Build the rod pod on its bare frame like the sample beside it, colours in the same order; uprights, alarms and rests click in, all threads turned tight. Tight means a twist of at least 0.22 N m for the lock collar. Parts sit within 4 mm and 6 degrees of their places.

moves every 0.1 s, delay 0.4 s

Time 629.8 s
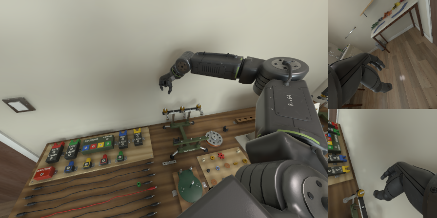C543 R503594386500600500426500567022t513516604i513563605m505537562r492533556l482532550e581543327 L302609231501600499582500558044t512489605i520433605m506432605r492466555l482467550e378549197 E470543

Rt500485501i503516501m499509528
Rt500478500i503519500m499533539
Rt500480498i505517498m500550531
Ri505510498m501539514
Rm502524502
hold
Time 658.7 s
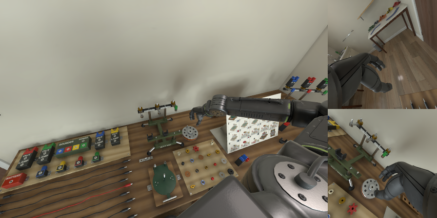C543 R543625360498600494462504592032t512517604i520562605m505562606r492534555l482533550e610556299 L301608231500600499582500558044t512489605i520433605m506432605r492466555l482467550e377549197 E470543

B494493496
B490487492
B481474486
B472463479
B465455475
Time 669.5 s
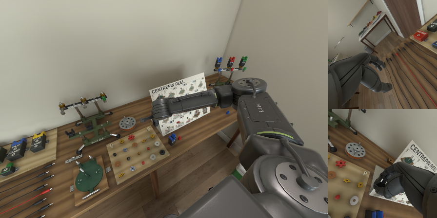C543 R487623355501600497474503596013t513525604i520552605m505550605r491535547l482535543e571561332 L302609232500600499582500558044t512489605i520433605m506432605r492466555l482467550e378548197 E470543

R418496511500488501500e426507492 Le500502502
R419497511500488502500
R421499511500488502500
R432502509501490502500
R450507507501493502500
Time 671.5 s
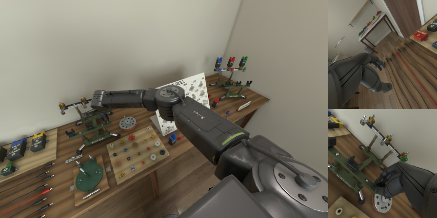C543 R422624363501600496444504583013t513525604i520552605m505550605r491535547l482535543e508565327 L302609231501600499582500558044t512489605i520433605m506432605r492466555l482467550e379549196 E470543

R502506499
R502506499
hold
hold
hold
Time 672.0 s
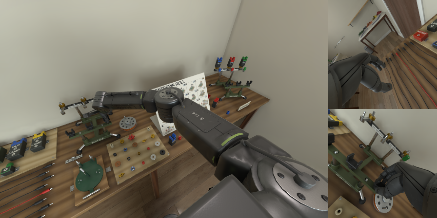C543 R422626363501600495444505583013t513525604i520552605m505550605r491535547l482535543e508567326 L302609231501600499582500558044t512489605i520433605m506432605r492466555l482467550e379549196 E470543

hold
hold
hold
R503500500
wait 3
Rt500510497i499495498m500495498r500501500
Rt500504499i500498499m500498499r500501500
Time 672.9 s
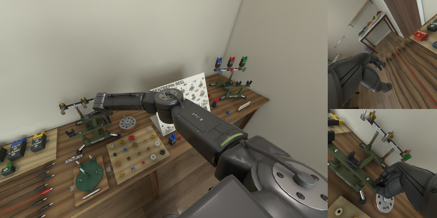C543 R423628363501600495444504583013t513525604i520552605m505550605r491535547l482535543e508568326 L302609232501600499582500558044t512489605i520433605m506432605r492466555l482467550e379549196 E470543

Rt500499500i500501500m500501500r500499500
R502498500t500499500i500502500m500501500r500499500
R502493500t500499500i500502500m500502500
R502485500t500498500i500503500m500503500
R501477500t500494500i500506500m500507500r500500501l500500501
R501472500i500507500m500508500r500500503l500499503
R501478500i500505501r500499503l500499502e498487501
R501486499r500499505l501499504
R502495499r500499504
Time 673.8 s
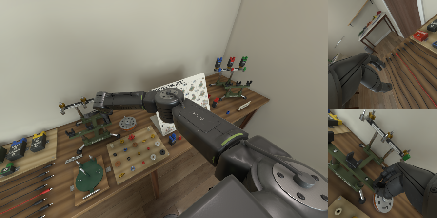C543 R423626364501600495444504583018t513522604i520554605m505553605r491535547l482535543e508567326 L302609232501600499582500558044t512489605i520433605m506432605r492466555l482467550e379549196 E470543

Rm501501500r500500504l501499503
Rr500500502l500499502
hold
R502498498502501500500r500500501l500500501
R502497495504501501500
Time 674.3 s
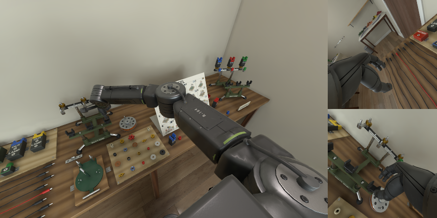C543 R423619364501600495444504583031t513517604i520561606m505561605r491534553l482533548e509562327 L302609231501600499582500558044t512489605i520433605m506432605r492466555l482467550e379549196 E470543

R502496494505501501500
hold
R502498498
hold
hold
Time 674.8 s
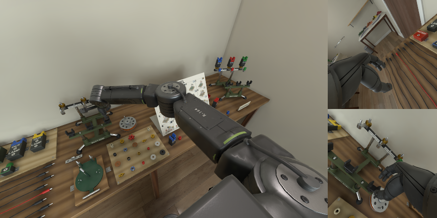C543 R423619363500600497445503583032t513517604i520561606m506562605r492534555l482533550e509562327 L302609231501600499582500558044t512489605i520433605m506432605r492466555l482467550e379549196 E470543

R502512500
R502523500
R502529500
R501525500501500500500
R502516500
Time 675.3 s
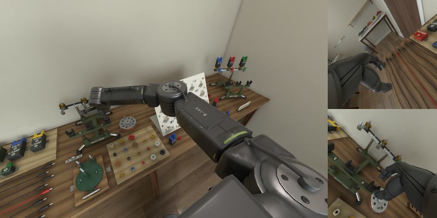C543 R423618363500600500445500584032t513517604i520561606m506562605r492534555l482533550e510562328 L302609231501600499582500558044t512489605i520433605m506432605r492466555l482467550e379549196 E470543

R501507499
hold
hold
hold
Rt500502501i500496500m500497500
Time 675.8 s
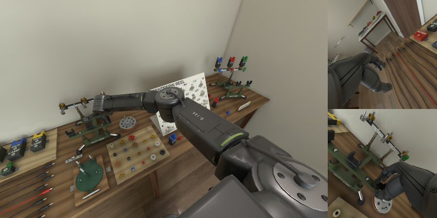C543 R423628363500600500445500584032t513517604i520561606m506562605r492534555l482533550e509567326 L302609231501600499582500558044t512489605i520433605m506432605r492466555l482467550e379549196 E470543

Rt500504501i500494500m500495500
Rt500504500i500494500m500495500
Rt500505500i500494500m500495500
Rt500505500i500494500m500495500
Rt500505500i500493500m500495500
Rt500500499i500497500m500495500
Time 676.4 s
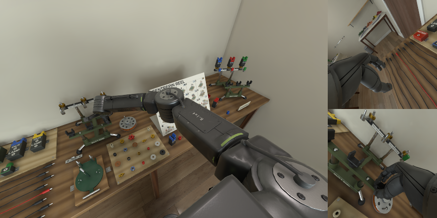C543 R423628363500600500445500584026t513519605i520557606m506558605r492534555l482533550e509567326 L302609231501600499582500558044t512489605i520433605m506432605r492466555l482467550e379549196 E470543

Rt500503499i499497499m500499499
Rt501509498i499495498m499497498r500500499l500500499
Rt502516496i499493497m499496497r500500497l501500498
Rt502518495i499492497m499494498
Rm500494498l501500498
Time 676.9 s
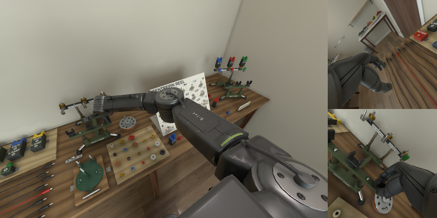C543 R423628363500600500445500584017t512522605i520551606m506552606r492534555l482533550e509567326 L302609231501600499582500558044t512489605i520433605m506432605r492466555l482467550e379549196 E470543

Rr500500498l501500498
Rr500500498
Rt502515495r500500498l500500498
hold
Rr500500498l500500498
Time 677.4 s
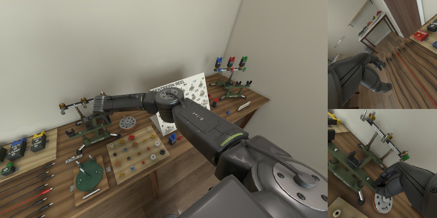C543 R423628363500600500445500584014t512524604i521550605m505552605r492534553l483533548e508567326 L302609232501600499582500558044t512489605i520433605m506432605r492466555l482467550e379549197 E470543

R502500499500504500500
R502500499500510500500
R502500499500515500500i498492497r500501498l500501499
R502500500500518500500
R502500500500515500500
R502500500500510500500
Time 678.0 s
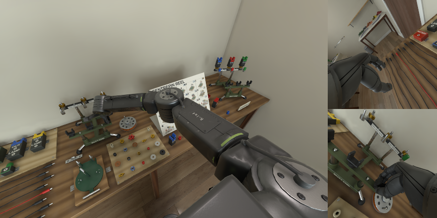C543 R423628363500600500447500585014t513525604i521550605m505552605r492533549l482533544e508567326 L302609232501600499582500558044t512489605i520433605m506432605r492466555l482467550e379549196 E470543

hold
hold
hold
Rt501511497i499494498m500495498r500501499l500501500
R502500499500499500500t500504499i500498499m500498499r500501500
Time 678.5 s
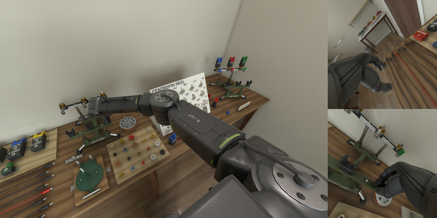C543 R423628363500600500465500594014t512525604i520550605m505552605r492534548l482534544e505568324 L302609232501600499582500558044t512489605i520433605m506432605r492466555l482467550e379549197 E470543

Rt500499500i500501500m500501500r500499500l500499500
R502498500500500500500t500499500i500501500m500501500r500499500l500499500
R502493500t500498500i500502500m500502500
R501485500t500498500i500502500m500502500e498490500
R501477499t500495500i500507500m500506500r500500501l500500501
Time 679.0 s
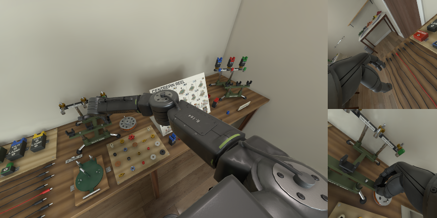C543 R423628363501600500465500594015t512524604i520551605m506553605r492535548l482534543e504568324 L302609232501600499582500558044t512489605i520433605m506432605r492466555l482467550e379549197 E470543

R502472499t500495500i500509500m500507500r500500503l500500503
R502477499r500500506
Rl501499504
hold
Rr500500502l501500503
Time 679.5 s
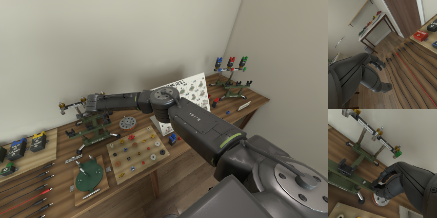C543 R423623363501600500465500594025t512520604i520556606m506558605r492534548l482533544e505565324 L302609231501600499582500558044t512489605i520433605m506432605r492466555l482467550e379549196 E470543

Ri499500500
Rr500500501l500500501
R511498499t500501500i500499500m500499500l500500501
R527496500i500499500
R547493501r500500501
R566490502500501500500e565489527
